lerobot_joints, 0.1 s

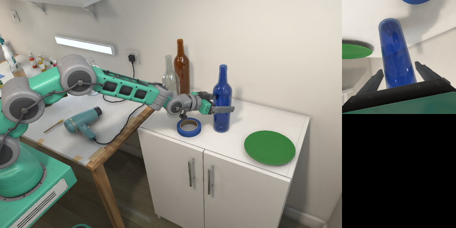R joints 31 47 20 65 0 -20 0, 754 -424 141, 79 -48 -38, 52 85 0, 100. Torso joints 539. Camera -148 -768 826, 66 45 -61, 51 -86 -9
{"j1.pos": 31.4, "j2.pos": 46.9, "j3.pos": 19.9, "j4.pos": 65.5, "j5.pos": 0.0, "j6.pos": -20.2, "j7.pos": -0.2, "grip.pos": 91, "t1.pos": 538.7}

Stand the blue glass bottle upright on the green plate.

{"j1.pos": 31.4, "j2.pos": 47.5, "j3.pos": 20.0, "j4.pos": 65.1, "j5.pos": 0.0, "j6.pos": -20.5, "j7.pos": -0.2, "grip.pos": 54, "t1.pos": 538.8}
